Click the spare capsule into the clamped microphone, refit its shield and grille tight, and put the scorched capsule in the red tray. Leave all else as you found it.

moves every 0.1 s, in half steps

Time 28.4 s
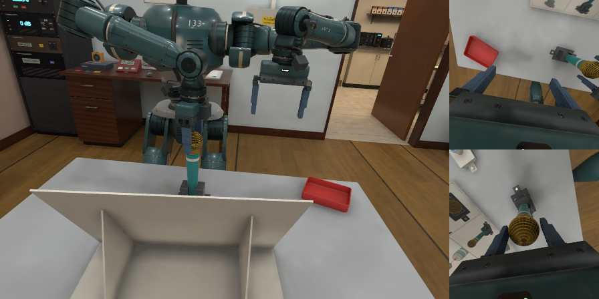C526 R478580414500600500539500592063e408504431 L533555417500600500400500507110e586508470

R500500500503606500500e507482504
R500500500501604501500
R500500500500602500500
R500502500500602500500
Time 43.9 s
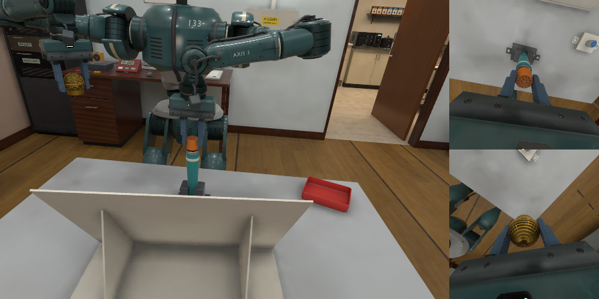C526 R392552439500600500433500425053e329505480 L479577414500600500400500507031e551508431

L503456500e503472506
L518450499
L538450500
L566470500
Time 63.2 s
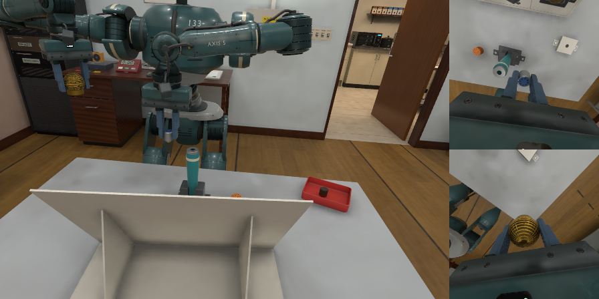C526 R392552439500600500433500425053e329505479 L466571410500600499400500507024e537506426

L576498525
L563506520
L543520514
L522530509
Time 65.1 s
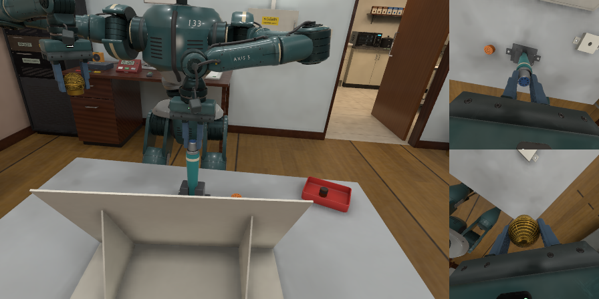C526 R392552439500600500433500425053e329505479 L479580414500600500400500507024e551511431

L500514500
L500518500
L500522500e499502499
L500524500
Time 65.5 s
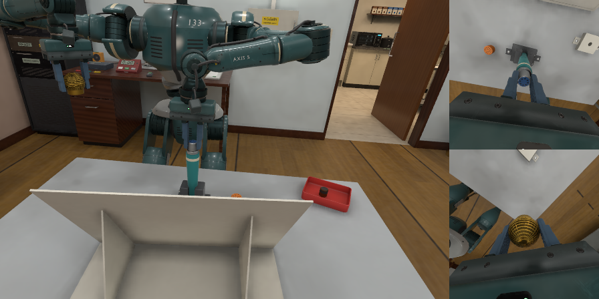C526 R392551439500600500433500425053e329505479 L479580414500600500400500507024e551511431

L501526499
hold
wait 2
L501512499
L501504499
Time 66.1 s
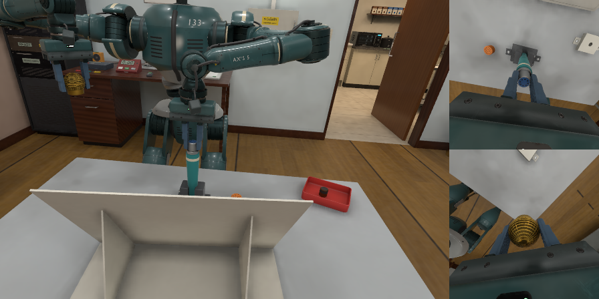C526 R392552439500600500433500425053e329505479 L479581414500600500400500507024e550511431

L501498499
L501494499
hold
hold
L501494499500500500517
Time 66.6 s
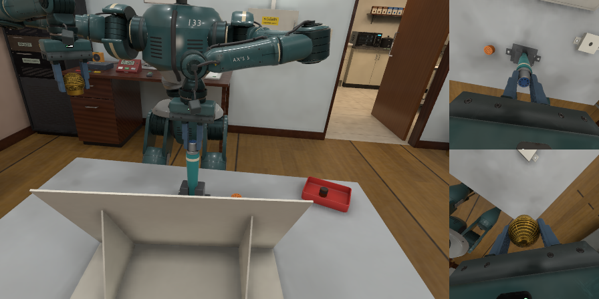C526 R392552439500600500433500425053e329505479 L479581414500600500400500507024e551511431

hold
L500494500
hold
hold
hold
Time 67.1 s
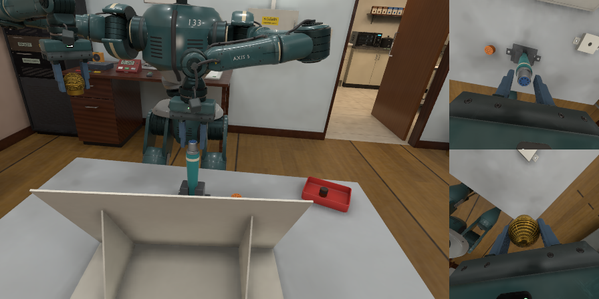C526 R392552439500600500433500425053e329505479 L479580414500600500400500507041e551511431

L500494500500500500516
L500486500
L503470500
L506452500
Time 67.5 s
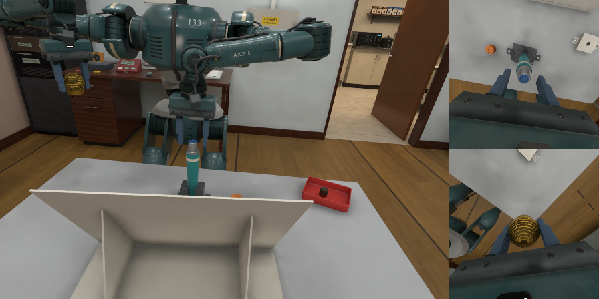C526 R392552439500600500433500425053e329505479 L479576414500600500400500507057e551509432

L527452499
L564470500
L588492500
L598512498e573506557
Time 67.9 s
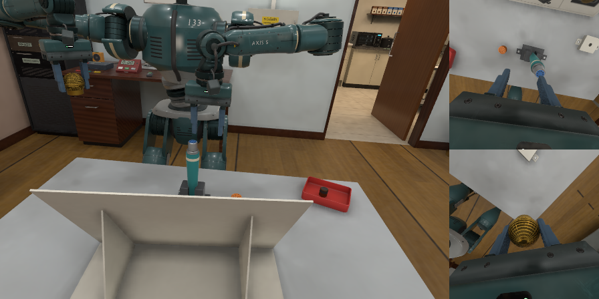C526 R392552439500600500433500425053e329505479 L491569414500600500400500507057e562507439

L593536500
L579558499
L559578499
L538592500
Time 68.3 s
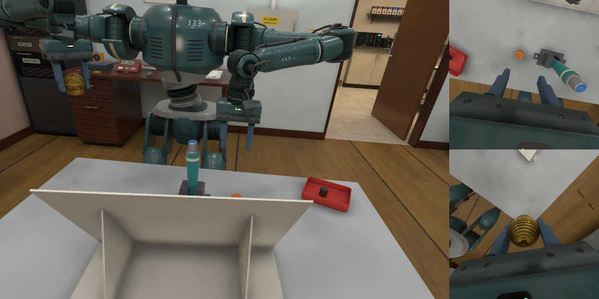C526 R392552439500600500433500425053e329505479 L509581414500600500400500507057e574513449

L521596499
L507594499e492532491
L500586500e486526485
L500574500
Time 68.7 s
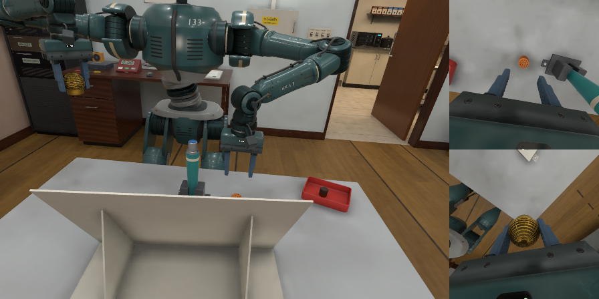C526 R392551439500600500433500425053e329505479 L511600414500600501400500507057e573520448

L500562500499498501500
L500550500
L500538500
L500524500
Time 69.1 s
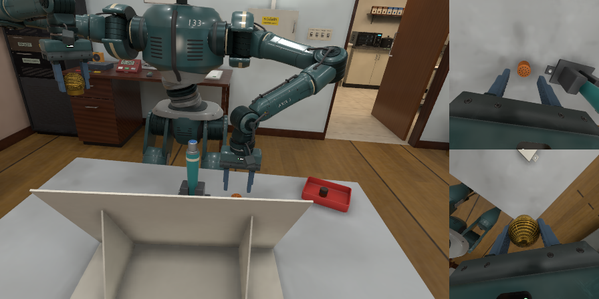C526 R392552439500600500433500425053e329505479 L512613414500600500400500506057e571525447

L500512500
L500506500
hold
hold
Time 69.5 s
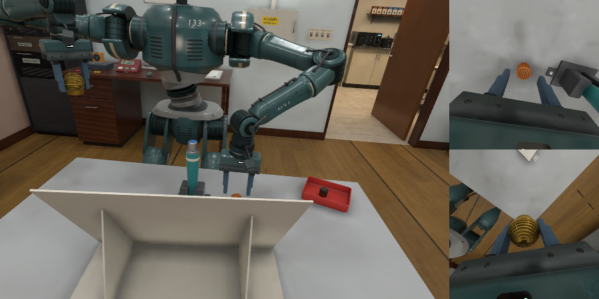C526 R392552439500600500433500425053e329505479 L512616414500600500400500506057e570526447

hold
L500508500
L500518500500500500488
L500528500
L500534500
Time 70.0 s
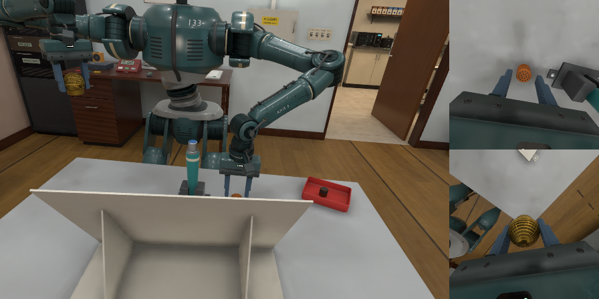C526 R392552439500600500433500425053e329505479 L512618414500600500400500506048e569528446

L500528500
L500516500
L500508500
hold
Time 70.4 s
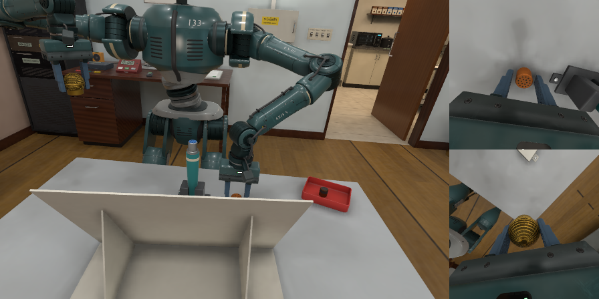C526 R392552439500600500433500425053e329505479 L511624414500600500400500507045e568530445

hold
L500500500499500499483
hold
hold
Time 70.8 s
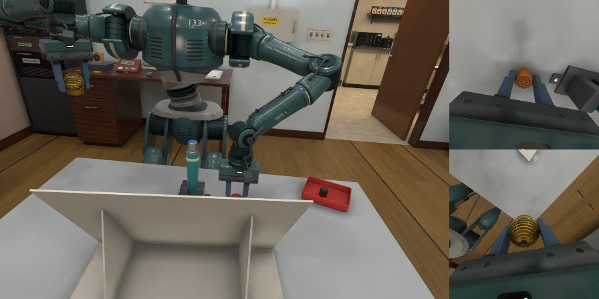C526 R392552439500600500433500425053e329505479 L511624414500600499400500507032e568530445

hold
hold
L500500500500500500495
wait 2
L500490500e501490499
L500478500e506482500
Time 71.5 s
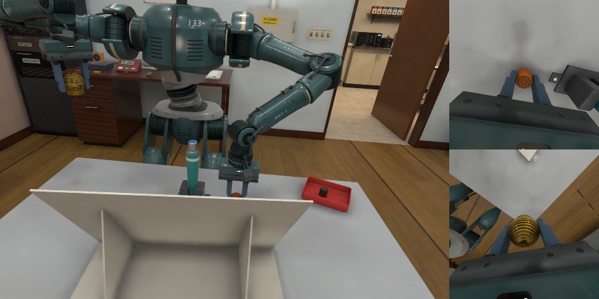C526 R392552439500600500433500425053e329505479 L511623414500600499400500507031e568530445

L501464501
L501450501
L500430500
L500416500
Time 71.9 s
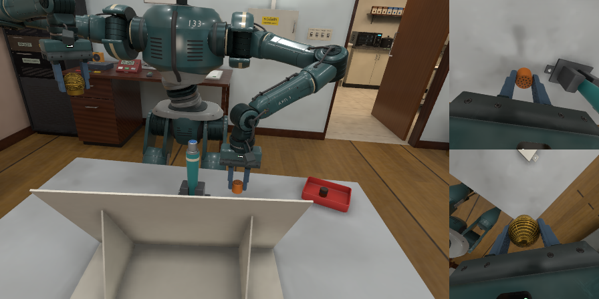C526 R392552439500600500433500425053e329505479 L512609414500600499400500506031e571524447

L500406500
L500398500e515456513
Re499498501 L497398500e508454509
L492398500
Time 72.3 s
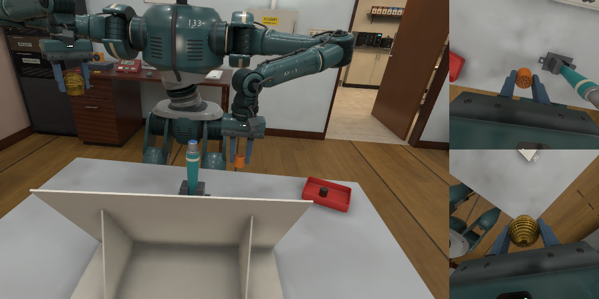C526 R392552439500600500433500425053e329505479 L511586414500600499400500506031e575515450

L476402501503502500500
L458412502
L435428501
L421448501e445468450
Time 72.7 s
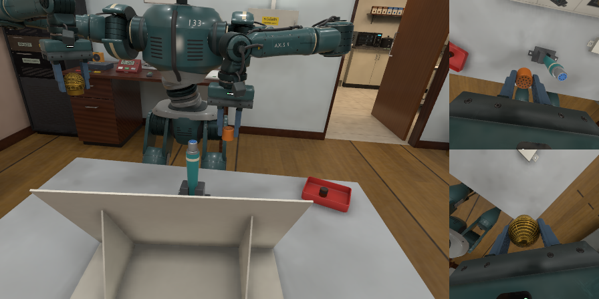C526 R392552439500600500433500425053e329505479 L502570414500600500400500507031e570508446

L417468499e439470450
L419486499
L429500501
L441508501
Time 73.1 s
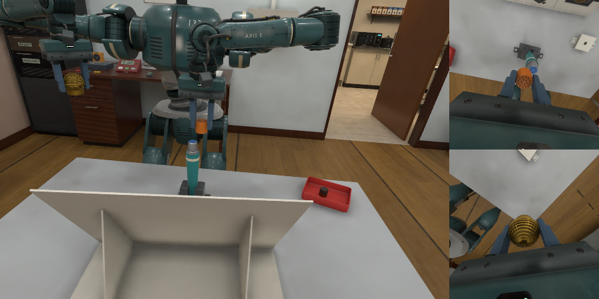C526 R392552439500600500433500425053e329505479 L483566414501600500400501507031e556504435

L462518500
L479528501
L492526500
L499518499
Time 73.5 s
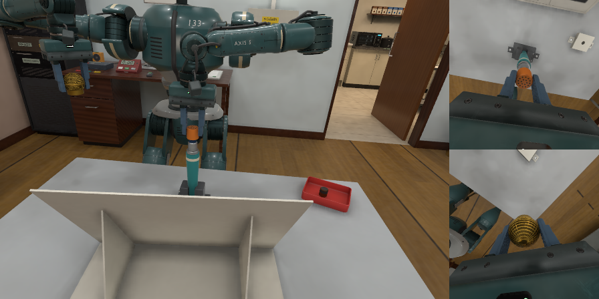C526 R392552439500600500433500425053e329505479 L479571414500600500400500507031e551506432

hold
hold
hold
L500506500
L500512500
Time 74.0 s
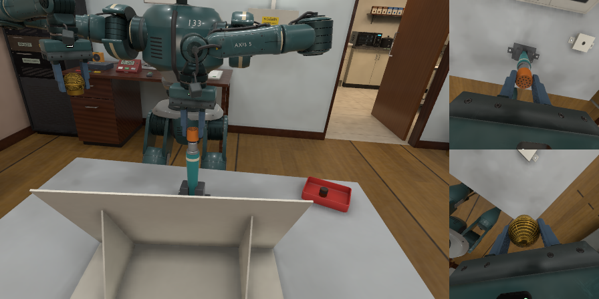C526 R392552439500600500433500425053e329505479 L479572414500600500400500507031e551507432

L500520500
L500526500
L500526500
L500522500
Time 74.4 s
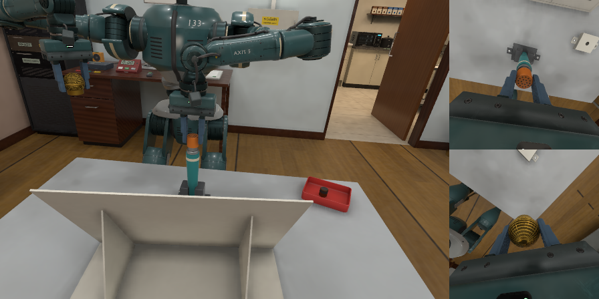C526 R392552439500600500433500425053e329505479 L479577414500600500400500507031e551509431

L500516500
L500510500
hold
L500502500
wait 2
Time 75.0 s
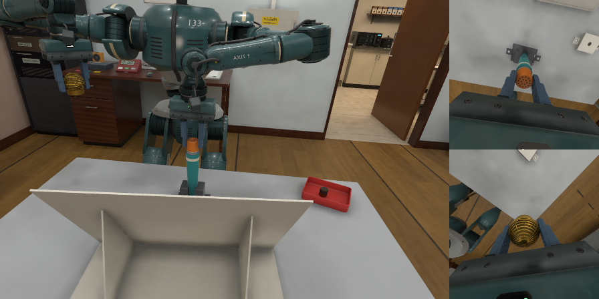C526 R392552439500600500433500425053e329505479 L479579414500600500400500507031e551511431

R509500497 L500502500500500500515
R521500494500498500500 L500500500
R540500487 L500490500
R558498483500496500500 L500476500
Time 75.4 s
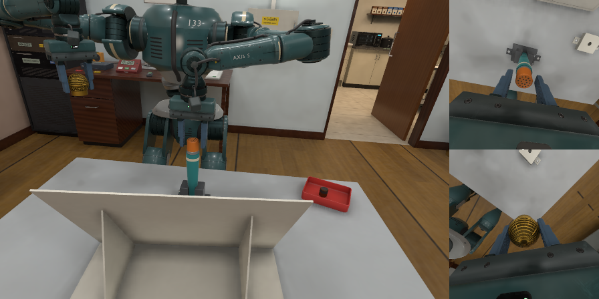C526 R395552438500600500434500425053e331504474 L479579414500600500400500507046e551510431

R574498479 L501458501e501474504
R587500476501498499500 L506442500e508466509
R596500473501496499500 L525434501e524466519
R598500473 L552438503
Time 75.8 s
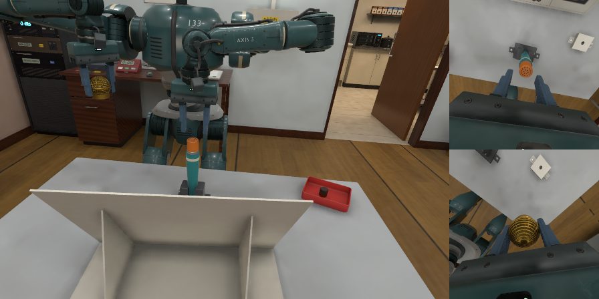C526 R415552432500600501436500423053e345499456 L481567414500600499400500507046e554504434

R598498473499496499500e580480433 L576462505
R598498473e584482440 L595488507
R600498472499496499500e591488444 L605500506
R600500472e592492452 L605502506
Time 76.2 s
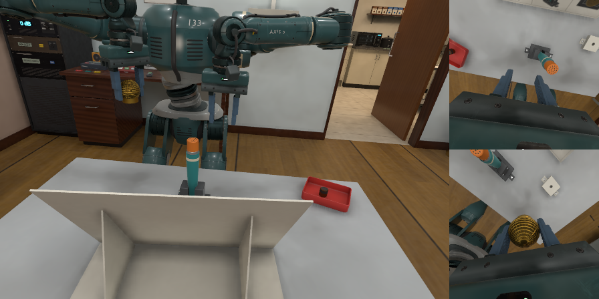C526 R437552426500600500438500421053e364496442 L501562415500600500400500507046e570504447

R598500473499498499500e592496460 L599500506
R597500472500496500500e594500466 L593498505
R597500472e596502473 L583500504
R596504473499496499500e592502481 L572500503
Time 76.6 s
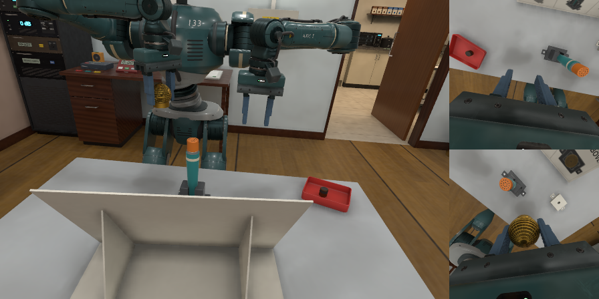C526 R459552420499600501440500420053e386495434 L522562417500600500400500507046e582508462

R588518474 L558500503
R574534477499498499500 L544500503
R551550484500496500500 L531502501
R529558489 L520500501
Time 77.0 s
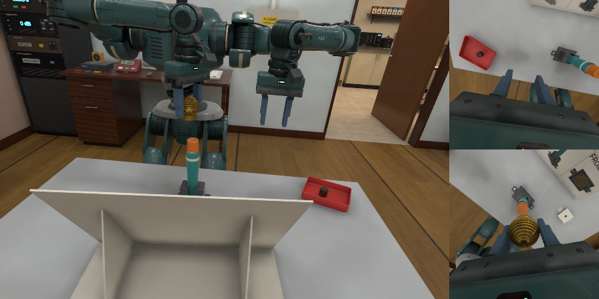C526 R476559415500600500442500418053e403500432 L532562417500600500400500507046e586510470

R513552493499498499500 L508500500
R503542497499496499500
R499530499 L500500500
R500520500500498500500
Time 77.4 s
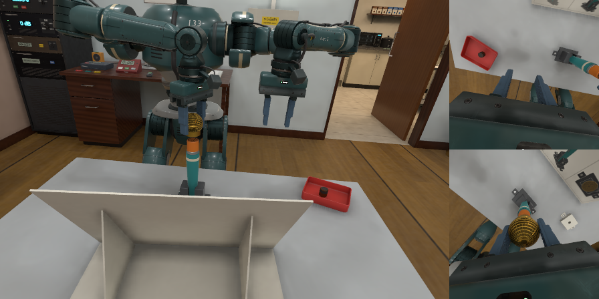C526 R478568414500600500444500417053e405505431 L533562417500600500400500507046e586511471

R500510500500498500500
hold
hold
R499506501
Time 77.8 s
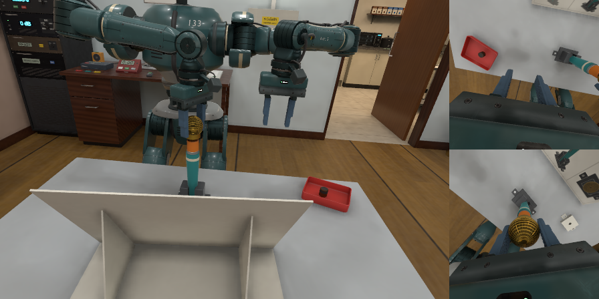C526 R478570414500600500445500417053e405506431 L533562417500600500400500507046e586510471

R499516501
R499528499
R501536499
R500536500
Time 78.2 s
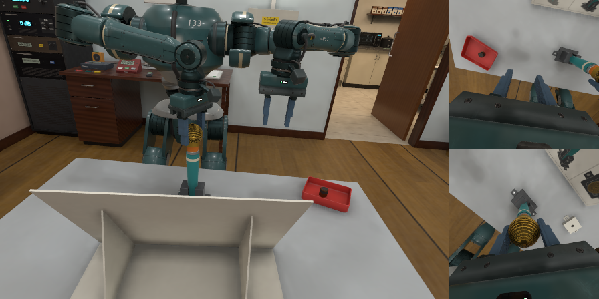C526 R478577415500600500445500417053e405509431 L533562417500600500400500507046e586510471

R500530500
R500522500
R500514500
R500506500
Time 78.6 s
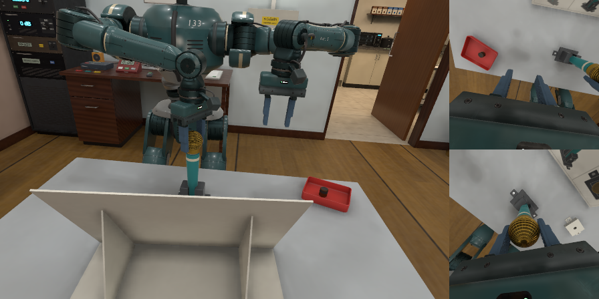C526 R478580414500600500445500417053e405511430 L533562417500600500400500507046e586510471

R499504501500508500500
R499504501501544501500
R499504501501584501500
R499504501501602499500e503490500
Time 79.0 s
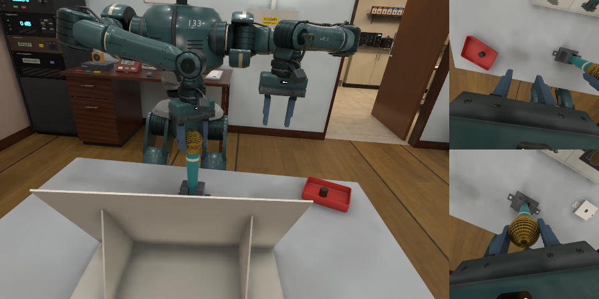C526 R478580414500600500415500448053e406511430 L533562417500600500400500507046e586510471

R499504501501606499500
R499504501503604500500
R499504501503604500500
R500504500501606499500
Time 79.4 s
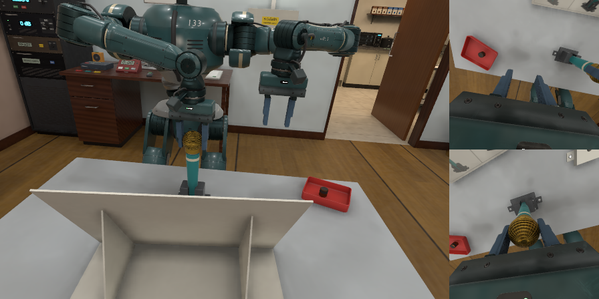C526 R478580414500600500401500515053e406509431 L533562417500600500400500507046e586510471

R500504500501606499500
R500504500501606499500
R499504501500606500500e504488502
R499504501500604500500
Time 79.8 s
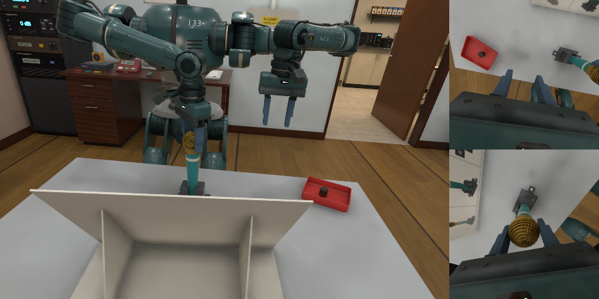C526 R478580414500600499450501587053e407506431 L533562417500600500400500507046e586510471

R499504501501604499500
R499504501503606500500
R499504501501606501500e508484503
R499504501503606500500
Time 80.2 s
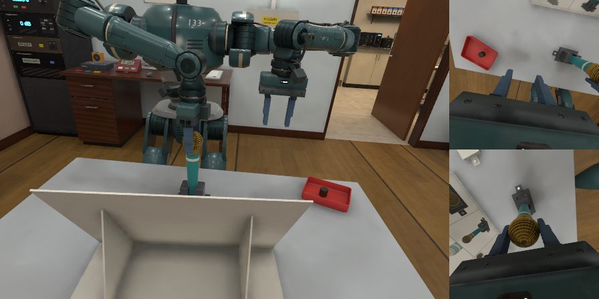C526 R478581414500600499528501596053e408504431 L533562417500600500400500507046e586510471

R499504501503604500500
R499504501503606500500
R500502503503606500500
R500502503503604500500e507486504
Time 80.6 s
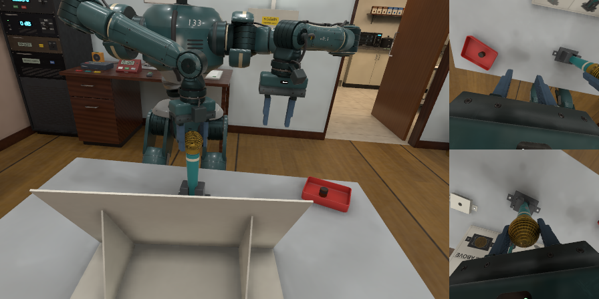C526 R478581414499600499589501546053e409501432 L533562417500600500400500507046e586510471

R500502503503606497500
R501502501501606499500
R501502501501604499500e511480506
R501502501501604499500
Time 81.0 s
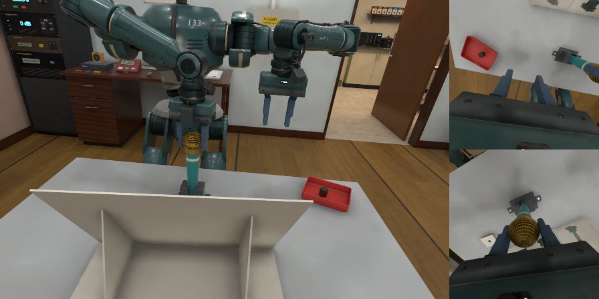C526 R478581414499600500595501468053e411497433 L533562417500600500400500507046e586510471

R500502503501604499500
R500502503501604499500
R500502503501602499500
R501502501500604500500
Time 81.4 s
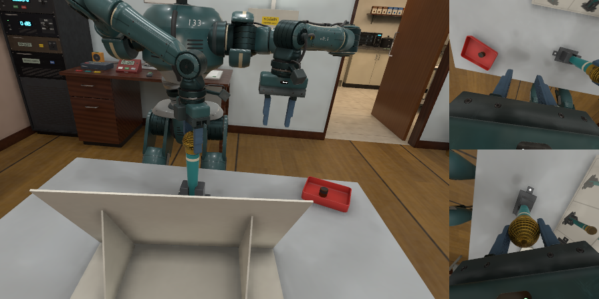C526 R478581414500600500543500410053e413492435 L533562417500600500400500507046e586510471

R500502503501596501500
R500502503500560500500
R500502503500520500500
hold
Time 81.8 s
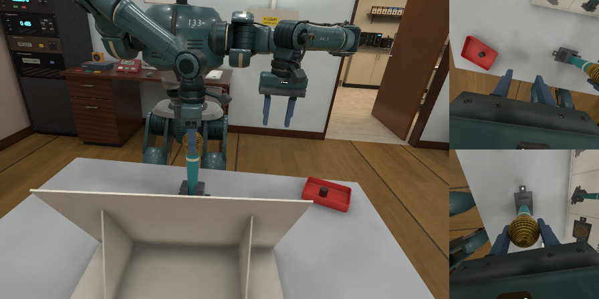C526 R478581414500600500507500400053e415489436 L533562417500600500400500507046e586510471

hold
R500502503501498501510
hold
hold
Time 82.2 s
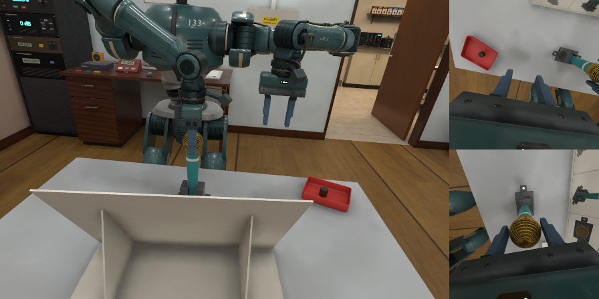C526 R478581415499600500507500400063e415490436 L533562417500600500400500507046e586510471

hold
R500500497499476499500
R500500497499432499500
R500498500500404500500
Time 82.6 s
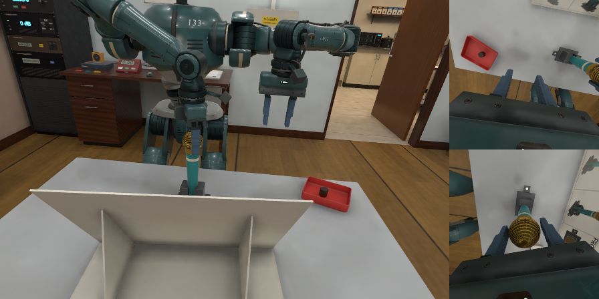C526 R478581414500600500540500409063e414491435 L533562417500600500400500507046e586510471

R500498500500394500500
R500500500500394500500
R499500499499394499500
R499500499499394499500
